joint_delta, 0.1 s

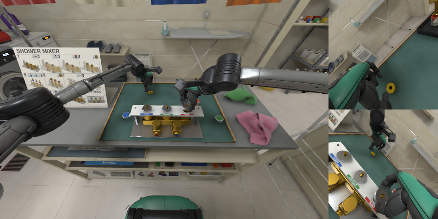R joints 107 54 -97 126 -119 67 -117, 472 -90 130, 0 0 -100, 95 30 0, 33, tips 15 21 124, 24 69 125, 7 69 125, -10 43 56, -22 42 51. L joints 84 24 -77 63 56 -57 33, 699 97 47, 0 0 -100, -98 19 0, 24, tips 16 -20 107, 16 -74 107, 6 -43 75, -10 -40 66, -21 -39 60. Torso joints 221. Base. Head 1 39. Camera 151 1 450, 68 1 -74, 1 -100 0

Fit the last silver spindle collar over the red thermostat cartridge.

R488500493500482492506485t502515497i498492498m499493498r500500500l501499501 L500500500500500500500499t501500500i500500500m500500500r499500500l500500500 B500500500
